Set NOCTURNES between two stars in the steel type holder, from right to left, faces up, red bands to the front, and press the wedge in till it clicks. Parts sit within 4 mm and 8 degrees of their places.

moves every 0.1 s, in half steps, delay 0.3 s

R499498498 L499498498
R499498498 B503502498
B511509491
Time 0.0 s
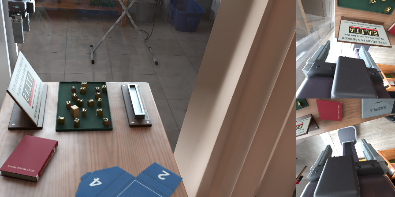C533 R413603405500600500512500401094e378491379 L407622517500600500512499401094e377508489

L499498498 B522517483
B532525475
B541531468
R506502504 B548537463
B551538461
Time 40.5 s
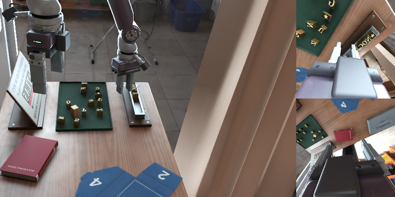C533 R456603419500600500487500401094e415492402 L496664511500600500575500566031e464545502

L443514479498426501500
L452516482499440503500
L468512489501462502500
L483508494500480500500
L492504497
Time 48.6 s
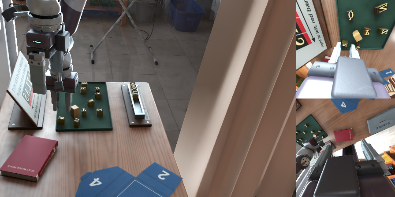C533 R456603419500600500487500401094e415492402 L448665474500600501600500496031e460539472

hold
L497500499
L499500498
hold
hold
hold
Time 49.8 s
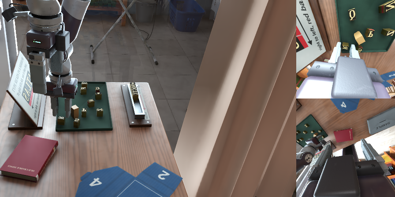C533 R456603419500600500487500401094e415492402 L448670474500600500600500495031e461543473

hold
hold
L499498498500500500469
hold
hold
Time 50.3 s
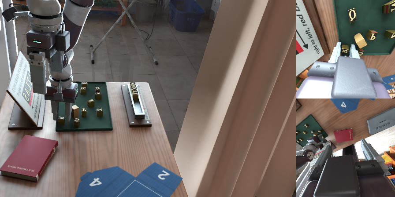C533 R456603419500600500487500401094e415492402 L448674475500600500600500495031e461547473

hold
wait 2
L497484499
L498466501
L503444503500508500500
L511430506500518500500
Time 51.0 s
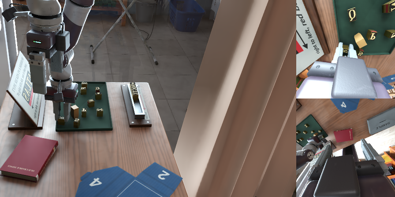C533 R456603419500600500487500401094e415492402 L449674475500600500600500495020e461547473

L527442513500540500500
L541466523500560500500
L551486528500570500500
L556494530502574499500
L556498530502578499500
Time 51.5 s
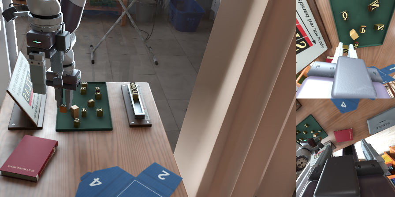C533 R456603419500600500487500401094e415492402 L451661476500600500598500480020e459533475

L554498529502578499500
L553498527500576500500
Re500500500 L556496528502576499500e502508521
L555498531500578500500e502510523
L556496528500578500500e504512522
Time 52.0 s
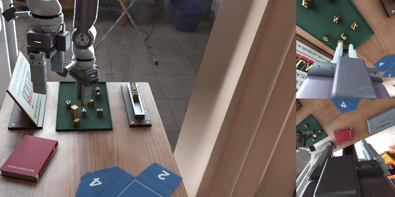C533 R456603419500600500487500401094e415492402 L466659484500600500564500423020e460532483

Re503500503 L556496528499578498500
L552498529502578499500
L555498531502578499500
L556498528502578499500
L556496528499578498500
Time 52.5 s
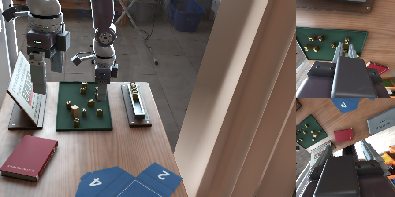C533 R456603419500600500487500401094e415492402 L481659492500600500499500400020e461534489

L554496529499578498500
L554496529502578499500
L554498529502576499500
L551506528502574499500
L548512525499568498500
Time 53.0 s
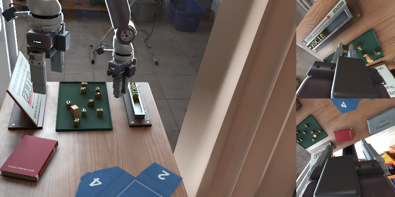C533 R456603419500600500487500401094e415491402 L495659499500600499434499425020e464539494

L534512517499550498500
L519508510502530499500
L506504504
hold
L499498498499500498500
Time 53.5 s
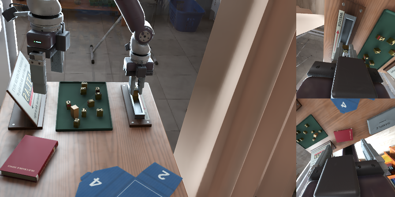C533 R456603419500600500487500401094e415491402 L508662506499600499403499476020e466549497

hold
hold
hold
L497508499
L497518499
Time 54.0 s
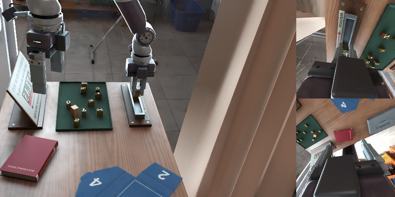C533 R456603419500600500487500401094e415491402 L509663507500600500402500481020e466550497

L497522499
L497518499
L497516499
L497514499
L497506503
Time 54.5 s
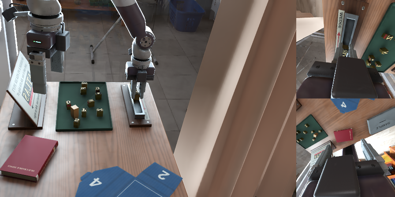C533 R456603419500600500487500401094e415491402 L509666507500600500402500481020e467554497

L496502506
hold
L498498501
hold
hold
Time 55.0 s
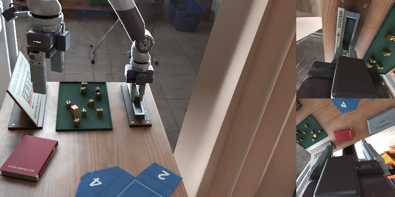C533 R456603419500600500487500401094e415491402 L509669508500600500402500481020e467557498

L497498499500500500511
hold
hold
hold
L499494498
L499482498
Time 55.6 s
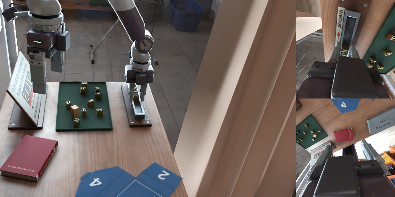C533 R456603419500600500487500401094e415491402 L509670508500600500402500481031e467557498

L497470497
L488470496500498500500
L475476497500494500500
L450488493500488500500
L426496492500482500500
L410504489500478500500
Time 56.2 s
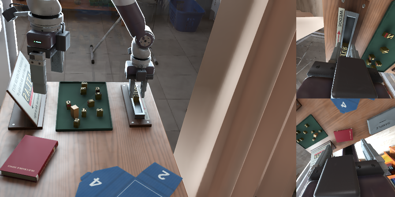C533 R456603419500600500487500401094e415491402 L508665508500600500402500480031e466550498

L406508489500476500500
L406510489501476502500
L406510489499476503500
L410508487498478501500
L417508489500480500500
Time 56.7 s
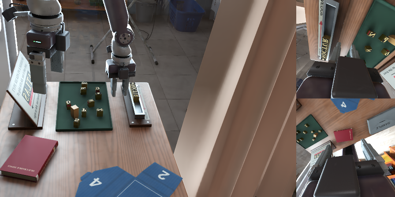C533 R456603419500600500487500401094e415491402 L490665506501600500406501465031e463543499

L439504491500484500500
L464500495
L484500498500496500500
L493500498
hold
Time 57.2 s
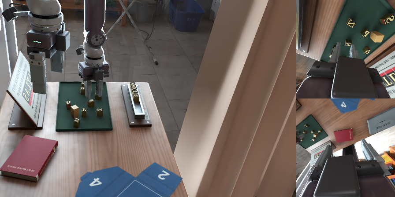C533 R456603419500600500487500401094e415491402 L469667504500600500415500448031e459540500

hold
L497510499
Re500500500 L497522499e497526499
L497526499e498528501
Re499500498 L499520498500500500500e497524499
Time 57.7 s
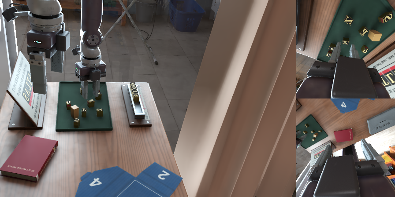C533 R456603419500600500487500401094e415491402 L467668504500600500416500446031e459540501

L499514498
L499506498
L499502498
hold
hold
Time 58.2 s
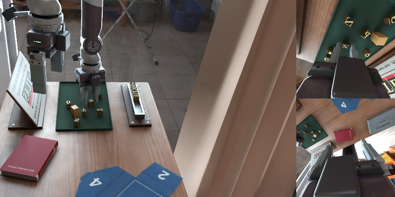C533 R456603419500600500487500401094e415492402 L467674503500600500416500446031e459546500

L497498499500500500469
hold
hold
hold
hold
hold
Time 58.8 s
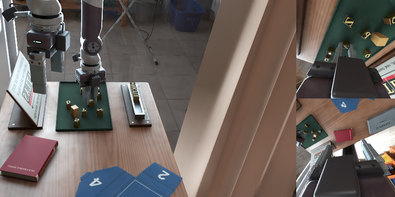C533 R456603419500600500487500401094e415492402 L467674503500600500416500446020e459547500

L502484499500494500500
L508466499500482500500
Re500500500 L519440499500462500500e505446496
L527428498500444500500e499436492
L533440498500432500500
L536464499500428500500
L538484498500426500500
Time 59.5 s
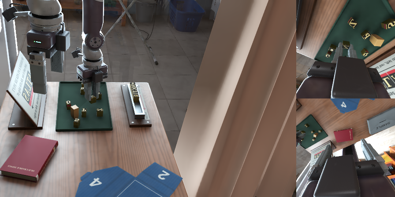C533 R456603419500600500487500401094e415492402 L469667504500600500424500435020e459540500

L540494500500426500500
L538498498500426500500
L538498498500428500500
L538498498499428498500
L538496498501426497500
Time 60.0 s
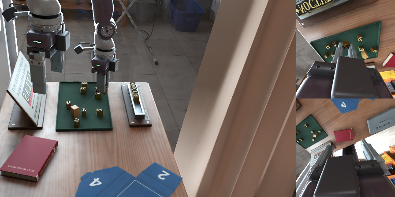C533 R456603419500600500487500401094e415492402 L479659503500600500478500402020e459534498

L536498499502426499500
L538498498500426500500
L538498498499426498500
L538496498499426498500
L538496498499426498500
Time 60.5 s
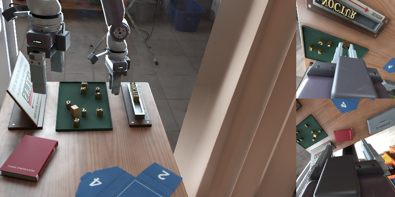C533 R456603419500600500487500401094e415492402 L490659504500600500543500410020e462537496

L538496498502428499500
L538498498502426499500
L536500499499428498500
L535506497499430498500
L533510498501436497500
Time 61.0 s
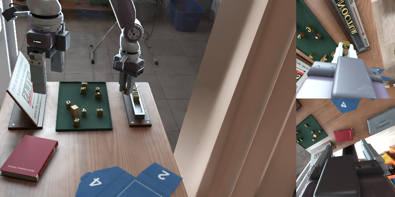C533 R456603419500600500487500401094e415492402 L500659504500600500590500456020e464542495

L523512498502452499500
L513508499499472498500
L504504499499488498500
hold
hold
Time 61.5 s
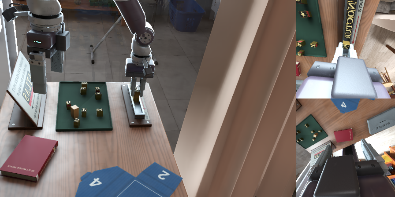C533 R456603419500600500487500401094e415492402 L509662503500600500599500513020e466549495

hold
L497508499
L499520498
L499524498
L500520500
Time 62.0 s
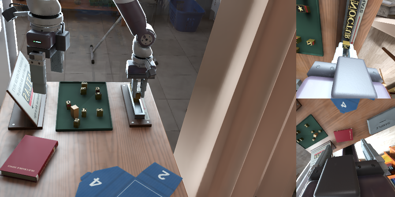C533 R456603419500600500487500401094e415492402 L510663503500600500598500518020e466550495

L497516499
L496512501
L497508503
L498502505
hold
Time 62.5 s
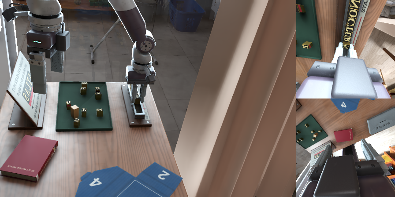C533 R456603419500600500487500401094e415492402 L510668503500600500598500518020e467556495

hold
L497498499
hold
L497498499500500500511
hold
L497494499
L497482499
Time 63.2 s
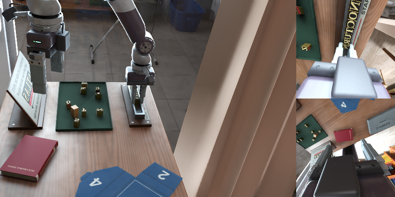C533 R456603419500600500487500401094e415492402 L510670504500600500598500518020e467557495

L496472500
L488470502
L476476509
L452486525
L425496539501502502500
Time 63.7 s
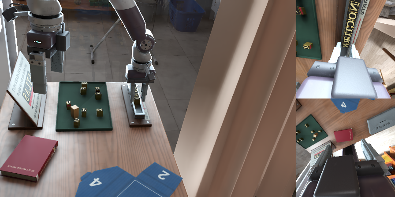C533 R456603419500600500487500401094e415492402 L510667505500600500598500518031e467554496

L409502548
L403506550500502500500
L403506550500502500500
L403506550501504502500
L403506550
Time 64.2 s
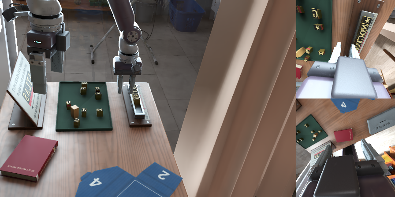C533 R456603419500600500487500401094e415492402 L496664512500600500598500518031e463545502

L404508552500502500500
L408506550500502500500
L413506546
L437502531
L462500519
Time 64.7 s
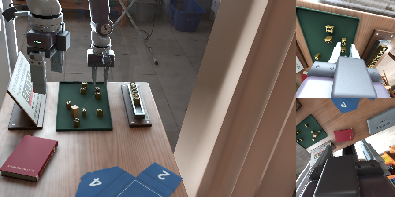C533 R456603419500600500487500401094e415492402 L471666526500600500599500515031e453541516

hold
L494500502
hold
L497498499500502500500
hold
